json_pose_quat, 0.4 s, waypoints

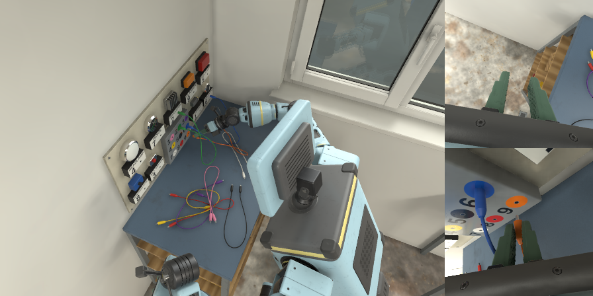R 715 -315 84, 71 45 -53, 1 -77 -64, 11. L 450 416 293, 41 9 -91, 18 -98 -1, 28. Base. Camera 177 586 1279, 25 -57 -78, -91 -42 1
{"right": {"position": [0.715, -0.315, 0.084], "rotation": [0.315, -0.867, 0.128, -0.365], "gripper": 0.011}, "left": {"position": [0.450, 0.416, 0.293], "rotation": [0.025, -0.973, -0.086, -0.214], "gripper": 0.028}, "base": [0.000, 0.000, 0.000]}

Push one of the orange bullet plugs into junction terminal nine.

{"right": {"position": [0.728, -0.318, 0.082], "rotation": [0.314, -0.863, 0.129, -0.373], "gripper": 0.000}, "left": {"position": [0.450, 0.415, 0.293]}}
